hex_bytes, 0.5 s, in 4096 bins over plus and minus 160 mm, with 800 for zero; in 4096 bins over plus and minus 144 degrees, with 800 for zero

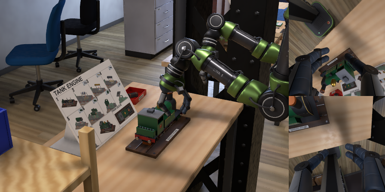R 266 673 1625, 8 99 11, 57 -14 81, 42, tips 0 -30 146, 12 29 146, -12 29 147. L 103 673 1313, 13 99 4, -96 14 -24, 38, tips 0 28 146, 12 -27 147, -12 -27 147. Base. Camera 1756, -1 42 91, 100 2 0

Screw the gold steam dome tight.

7ED8318018017FD808AB98008008008008008008008008007FD802801800800800B38800800800800800800800800800800800800
